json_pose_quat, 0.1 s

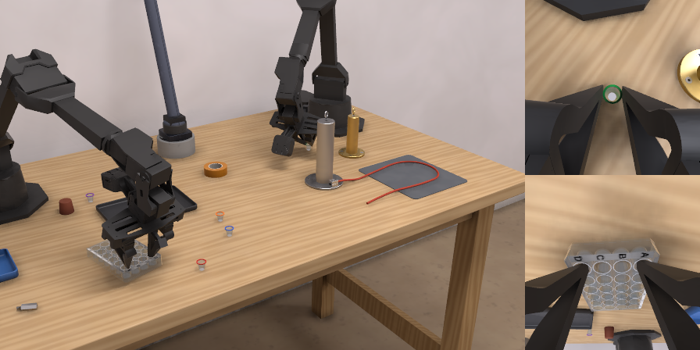R 484 -307 828, -35 -9 -93, 23 -97 0, 48. L 188 296 821, -28 53 -80, 89 47 0, 18. Camera 1424 -636 1432, -77 49 -41, 54 84 -1
{"right": {"position": [0.484, -0.307, 0.828], "rotation": [0.023, 0.976, 0.112, -0.184], "gripper": 0.048}, "left": {"position": [0.188, 0.296, 0.821], "rotation": [0.274, -0.491, -0.811, -0.163], "gripper": 0.018}}

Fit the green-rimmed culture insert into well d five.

{"right": {"position": [0.482, -0.308, 0.831], "rotation": [0.025, 0.976, 0.109, -0.189], "gripper": 0.047}, "left": {"position": [0.189, 0.296, 0.828], "gripper": 0.017}}
